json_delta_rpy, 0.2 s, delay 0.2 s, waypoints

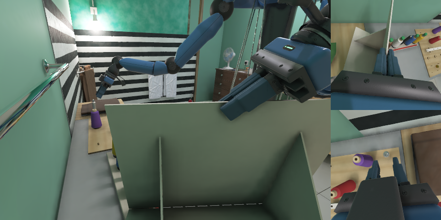R 532 -707 170, 53 -22 -82, -38 -92 0, 33. L 711 133 353, 41 -60 -69, -70 -69 18, 7. Base. Camera 967 227 443, -69 -63 -36, -68 73 2

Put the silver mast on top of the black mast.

{"right": {"position": {"x": 5.8, "y": -3.5, "z": -10.5}, "rotation": {"roll": 0.0, "pitch": 0.4, "yaw": -0.1}}, "left": {"position": {"x": -0.8, "y": -0.2, "z": 1.0}, "rotation": {"roll": -0.1, "pitch": 0.2, "yaw": -0.3}, "grip": 0.00}, "base": {"forward": -0.1, "left": -0.3, "turn_left": 0.0}}
